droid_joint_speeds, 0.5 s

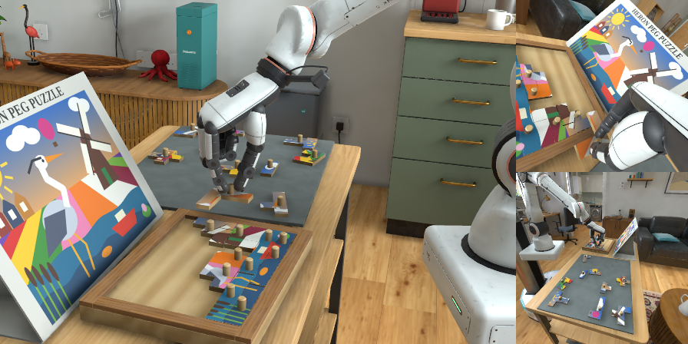R joints 23 -1 124 33 40 -82, 547 -95 856, 0 0 -100, 96 29 0, 0, tips 22 52 177, 23 81 179, 9 62 96, -14 59 85, -30 57 77. Torso joints 364. Base. Camera 555 983 1301, -5 -93 -37, -100 4 3

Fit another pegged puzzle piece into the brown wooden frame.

[-0.56, -0.11, 0.15, -0.16, -0.36, 0.72, 1.00, 0.000, 0.000, 0.000, 0.000, 0.000, 0.000, 0.000, 0.000, 0.000, 0.000, 0.000, 0.000, 0.000, 0.000, 0.000, 0.000, 0.000, 0.000, 0.000]
